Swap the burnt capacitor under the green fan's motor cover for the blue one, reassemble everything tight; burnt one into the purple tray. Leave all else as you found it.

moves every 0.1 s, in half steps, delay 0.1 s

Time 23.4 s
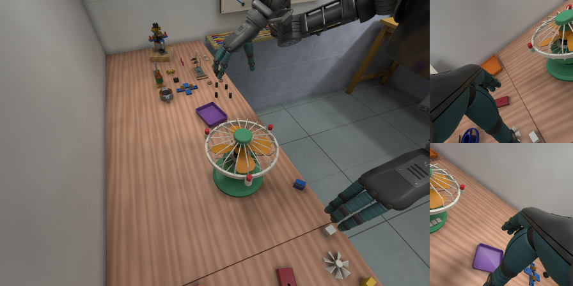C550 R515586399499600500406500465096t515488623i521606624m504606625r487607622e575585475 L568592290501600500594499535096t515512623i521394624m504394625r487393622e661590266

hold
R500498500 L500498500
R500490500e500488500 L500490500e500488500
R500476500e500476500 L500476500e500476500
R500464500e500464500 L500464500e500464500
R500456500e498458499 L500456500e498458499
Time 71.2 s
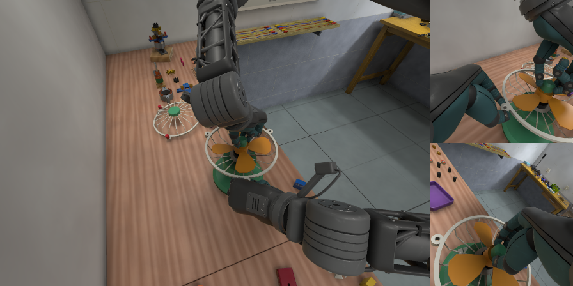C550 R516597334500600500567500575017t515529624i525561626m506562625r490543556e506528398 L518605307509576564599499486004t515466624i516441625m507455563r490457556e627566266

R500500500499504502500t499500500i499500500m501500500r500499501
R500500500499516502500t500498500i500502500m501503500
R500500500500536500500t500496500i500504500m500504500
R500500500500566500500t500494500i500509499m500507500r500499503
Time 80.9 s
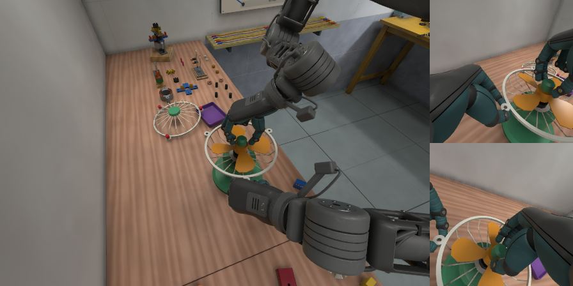C550 R516597335500600500402500520032t515523624i524571626m507571626r490540566e550573417 L518605307509576564599499486003t515466624i516440626m507455563r490457556e627566266

R499502502502496501500t500504500i500494500m500494500
R500500500500490500500t499504500i500494500m500494500
R500498500500476500500i500494500m500494500
R500500500500456500500t500501500i499498500m500498499
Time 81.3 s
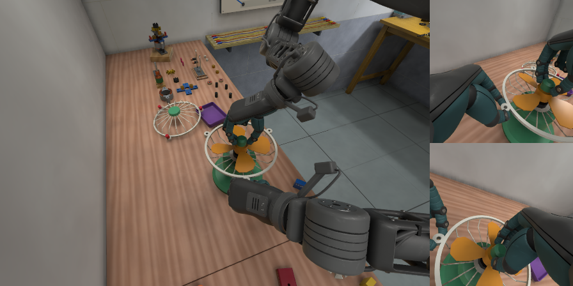C550 R516597335500600500401500517022t515527624i524564626m507565626r490540566e550573418 L518605307509576564599499486003t515466625i516440626m507455563r490457556e627566266

R500500500500422500500t501508498i499496498m499496497r500500499e458482577
R500500500500394500500t502516495i498493497m499493496r500500497
R499500502500380500500t502520493i499491496m499490495e431450608
R500498500498376499500t502519494m500491496r500500497
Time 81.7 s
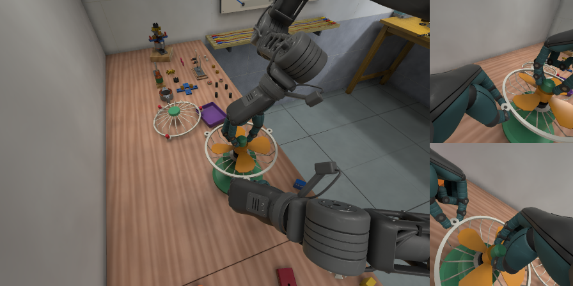C550 R516597335499600501406500467020t515528624i524563625m506563625r490540565e542569432 L518605307509576564599500486003t515466625i516440626m507455563r490457556e627566266

R500498500499378497500t501519494i498490497m500490496r500500497
R500498500499380497500
R500498500499388497500i498489497r500500497 Lt504482494
R497498501498396499500r500501497
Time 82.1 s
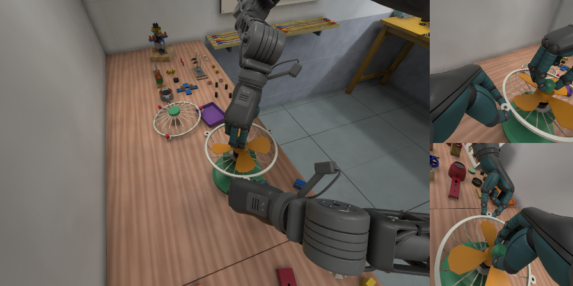C550 R516597335499600501464501407019t515529624i524563625m506563625r490540561e527556447 L518605307509576564599500486003t515466625i516440626m507455563r490457556e627566266

R498498499498400499500
R498498499499400497500e444450464
R498498499501400498500t502519494i498490497r500501498
R498498499501392498500
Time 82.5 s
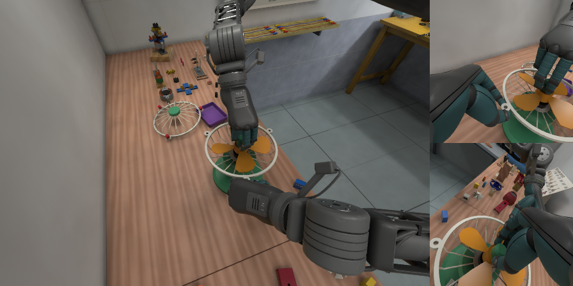C550 R516597335499600500535500406018t515529624i524562625m506563625r490541558e515545445 L518605307509576564599500486003t516466625i516440626m507455563r490457556e627566266

R498500499500382500500
R498498499500376500500r500501499
R498498499500374500500e477472384
R499500497503374499500e480460382
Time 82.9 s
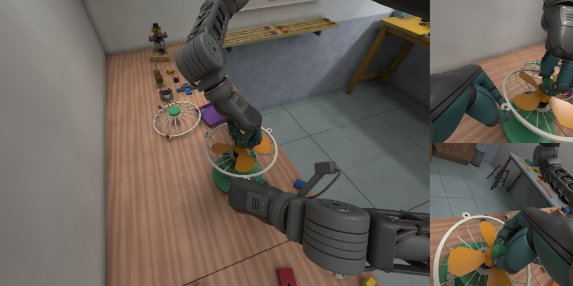C550 R516597335499600499592501460018t515529624i524562625m506563625r490542556e509540428 L518605307509576564599500486003t516466625i516440626m507455563r490457556e627566266

R499498497502374501500
R501498498502374501500e497456397
R500498500502380501500e497448411
R498498499502418501500
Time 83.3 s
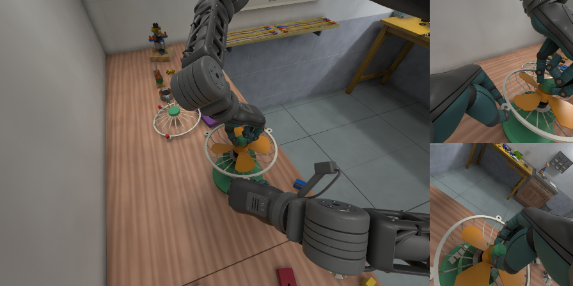C550 R516597334500600499583500556018t515529624i524562625m506563625r490543556e506530401 L518605307509576564599499486003t516466625i516440626m507455563r490457556e627566266

hold
hold
Lt502482494
hold
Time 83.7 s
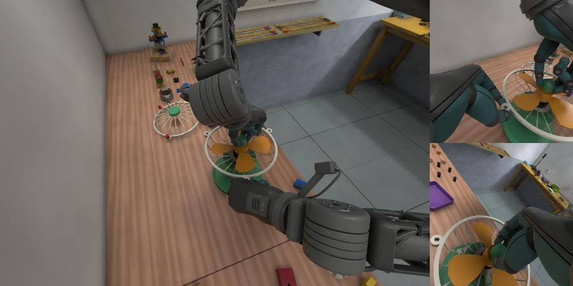C550 R516597334500600499567500574018t515529624i524562625m506563625r490543556e506528398 L518605307509576564599500486003t516466625i516440626m507455563r490457556e627566266

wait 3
R498498499
hold
hold
Rt501511497i499494498m500495498
R500498500500506500500t500501500i500499500m500499500
R500498500500524500500t500498500i500502500m500502500
R500498500500546500500t500496500i500504500m500504500
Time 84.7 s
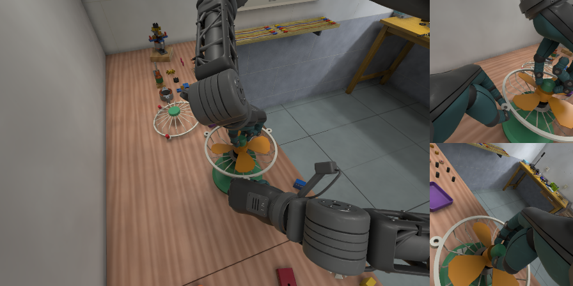C550 R516597334500600500569500572021t515528624i524563626m506564626r490543556e506528398 L518605307509576564599499486003t516466625i516440626m507455563r490457556e627566266

R500500500500580500500t500495500i500507500m500506500r500499502e492514554
R499500502500608500500t500495500i500507500r500499505
R498500504500622500500t500498500i500504500m500503500r500497506
R499500502500624500500r500498506e500524613
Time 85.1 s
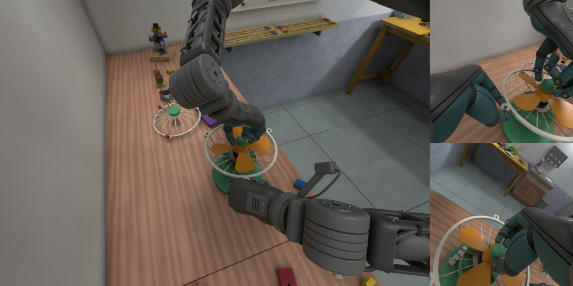C550 R515596334499600500600501509033t515523624i524571626m506570626r490541560e505533414 L518605307509576564599500486003t515466625i516440626m507455563r490457556e627566266

R500502500500624500500r500499505
R500500500498624499500r500500504
R502500501498618499500
R502500501497610501500
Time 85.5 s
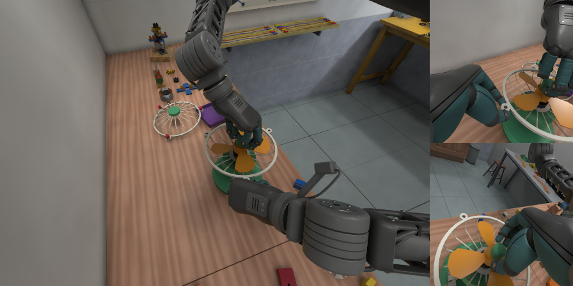C550 R515596334499600500578501437032t515523624i524571626m506570625r490540565e506535431 L518605307509576564599500486003t515466625i516440626m507455563r490457556e627566266

R503500499497602501500e539530572
R504498497498600499500e566568555
R504500497498600499500e574578536
R500502500500602500500
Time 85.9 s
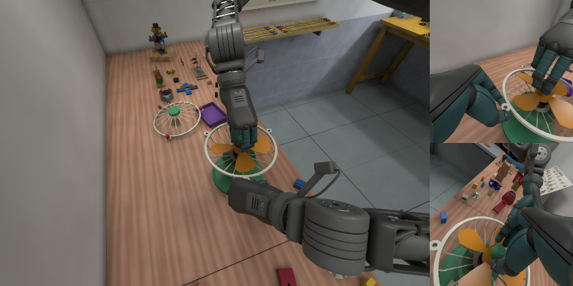C550 R516596334500600500507500400032t515523624i524571626m506570625r490540566e518546448 L518605307509576564599499486003t516466625i516440626m507455563r490457556e627566266

R497500501499604502500
R498500499499610502500
R501500498500618500500
R501500498502624501500
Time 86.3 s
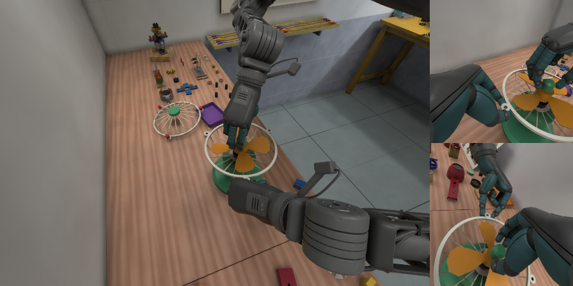C550 R515596335500600499436500423032t515523624i524571626m506570625r490540566e531559444 L518605307509576564599499486003t515466625i516440626m507455563r490457556e627566266

R501500498502626501500
R500500500502626501500
R502502501502624501500e564538380
R503500499502590501500
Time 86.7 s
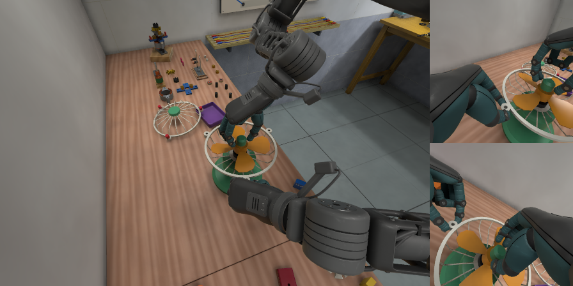C550 R515596335500600499400500490032t515523624i524571626m506570625r490540566e542569430 L518605307509576564599499486003t515466625i516440626m507455563r490457556e627566266

R503500499504544502500
hold
hold
hold
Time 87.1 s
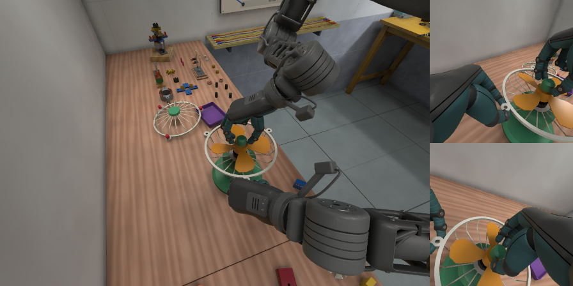C550 R515596335499600500402499520032t515523624i524571626m506570625r490540566e548572418 L518605307509576564599499486003t516466625i516440626m507455563r490457556e627566266

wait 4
R500502500t500504500i499494500m500495500
R500502500500498500500
R502502501500496500500t500504500i500494500m500495500
R502500501500490500500t500504501i500494500m500494500
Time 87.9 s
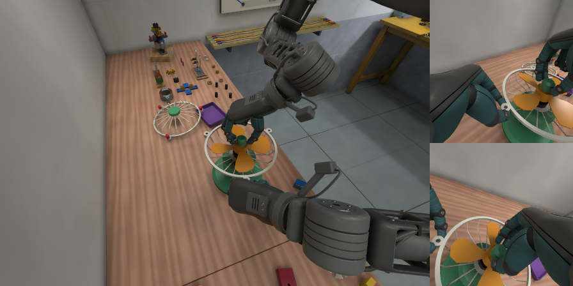C550 R515597335499600500402499520026t515526624i524567626m506567626r490540566e548572418 L518605307509576564599499486003t516466625i516440626m507455563r490457556e627566266

R500500500500476500500t500504500i500494500m500494500
R500500500500456500500t500500499i500498499m500499499
R500500500501422498500t501508497i499496498m500496497r500500499
R500500500501394498500t501516495i499493497m500493496r500500497e440464602
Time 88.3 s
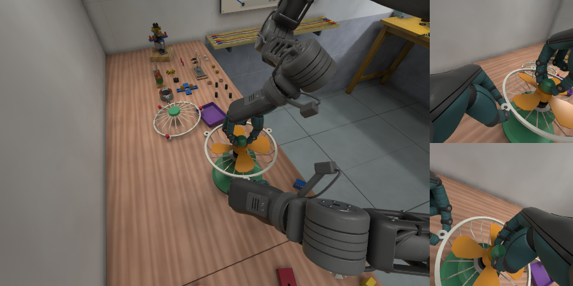C550 R515597335499600500400499503021t515527625i524563626m506564626r490540566e546571423 L518605307509576564599500486003t516466625i516440626m507455563r490457556e627566266

R499500502498378499500t502520494i498490497m499490496
R500498500498376499500r500500497
R500498500498378499500r500500497e425426576
R500498500498382499500m500491497
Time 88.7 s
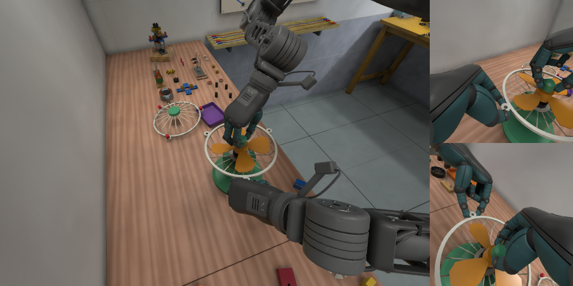C550 R516597335499600501437500422019t515529624i523562625m505563625r490540562e529558445 L518605307509576564599500486003t516466625i516440626m507455563r490457556e627566266

R499498502498388499500r500500497
R497498501499396497500t501518495r500501497
R497498501499400497500
R498498499501400498500
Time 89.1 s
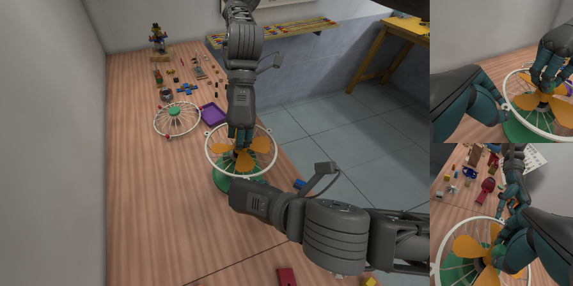C550 R516597335499600500509500400019t516529624i523563625m506563625r490541559e516545447 L518605307509576564599500486003t516466625i516440626m507455563r490457556e627566266

R496500498500398500500r500501498
R496500498500390500500
R498500499500382500500
R498500499501376498500t500518494r500501499e471476390
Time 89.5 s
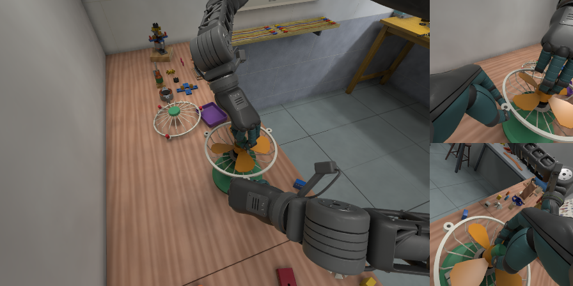C550 R515597335499600500567500426019t516529624i523563625m506563625r490542557e511541438 L518605308509576564599500486003t516466625i516440626m507455563r490457556e627566266

R499500497501374498500
R499500497502374501500e481462380
R501500498502374501500
R501498498502374501500e499460394
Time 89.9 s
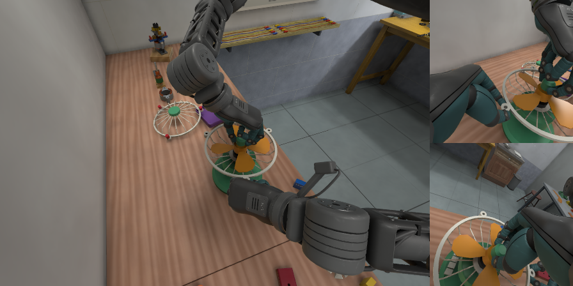C550 R516597335500600498599501515019t516529624i523563625m506563625r490543556e506534411 L518605307509576564599499486003t516466625i516440626m507455563r490457556e627566266

R501498498502380501500e499448407 Lt502483494
R501498498502418501500
hold
R500500500502492501500
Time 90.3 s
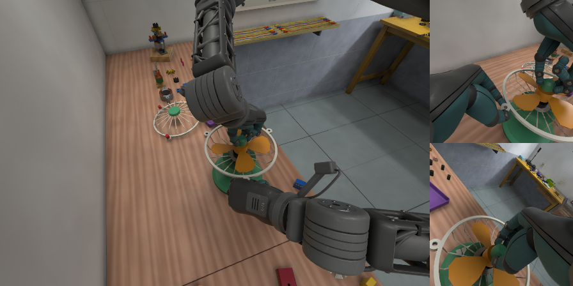C550 R516597334500600499567501574019t515529624i523562625m506563625r490543556e506527399 L518605307509576564599499486003t515466625i516440626m507455563r490457556e627566266

hold
hold
R500500500502502501500t499515496i499492498m500493497
R500500500500508500500t500506499i500497499m500497499
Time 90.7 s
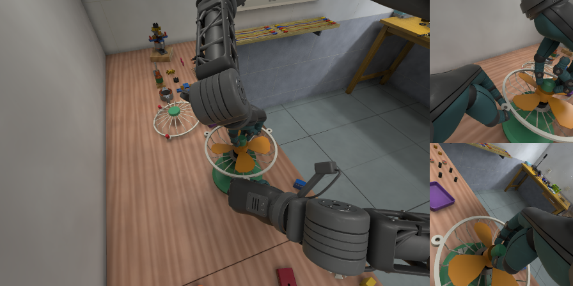C550 R516597334500600499566500575019t515529624i523562625m506563625r490543556e506527398 L518605307509576564599499486003t515466625i516440626m507455563r490457556e627566266

R500500500500524500500t500499500i500501500m500501500
R500500500500546500500t501497500i500503500m500503500e494506529
R500500500500580500500t501495500i499505500m500505500
R500500500500608500500t501495500i500507500m500506500r500499504
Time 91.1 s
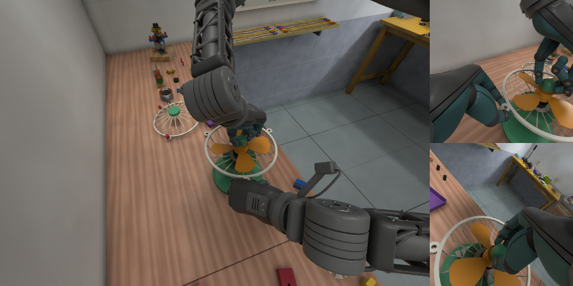C550 R516597334500600500578500563023t515527624i524564626m506565626r490543556e505528401 L518605307509576564599499486003t515466625i516440626m507455563r490457556e627566266

R499500502500622500500t500497500m500504500r500499505e494524603
R500500500500624500500t500499500i500503500r500499505
R500500500500626500500r500499506
R500500500498624499500r500499505e512512616
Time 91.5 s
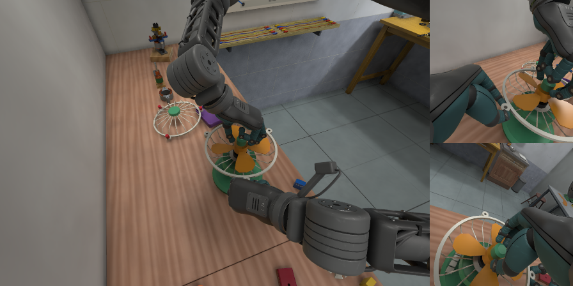C550 R515597334499600500599501487033t515523624i524571626m506570625r490542560e504532419 L518605307509576564599500486003t515466625i516440626m507455563r490457556e627566266

R499500502497616501500r500499504
R502500501497608501500
R504500500498604499500e541536573
R505498498498602499500e570578556
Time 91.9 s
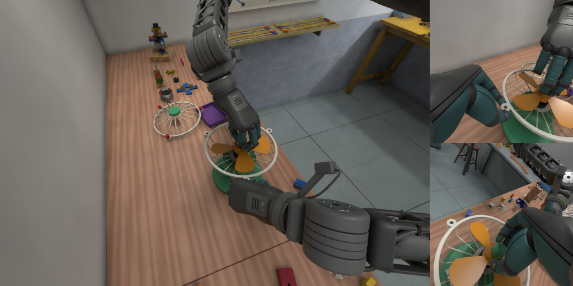C550 R515597335499600500557501418033t515523624i523571626m506570625r490540565e507534440 L518605307509576564599500486003t515466625i516440626m507455563r490457556e627566266

R504500497498604499500e591602538
R499500497499606502500
R497500501499606502500e573574497
R496498500499610502500
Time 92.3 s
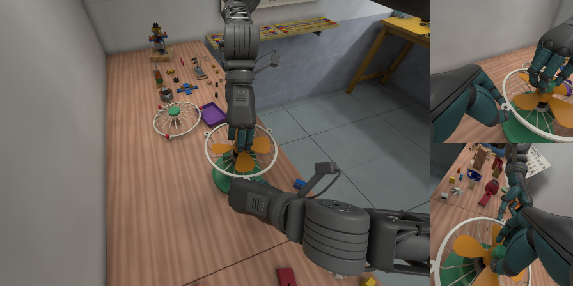C550 R516597334500600500488500401033t515523624i523571626m506570625r490540566e522550448 L518605307509576564599499486003t515466625i516440626m507455563r490457556e627566266

R500500500500618500500
R499500497500626500500
R501500498502628501500
R501500498502626501500e569548385
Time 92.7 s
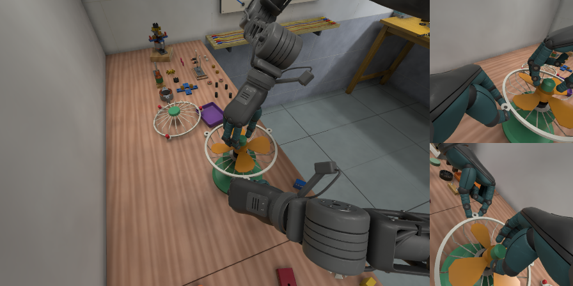C550 R515596335500600499419500441033t515523624i523571626m506570625r490540566e537565440 L518605307509576564599499486003t515466625i516440626m507455563r490457556e627566266

R501500498502622501500
R500500500502586501500
R504500500504540500500
hold
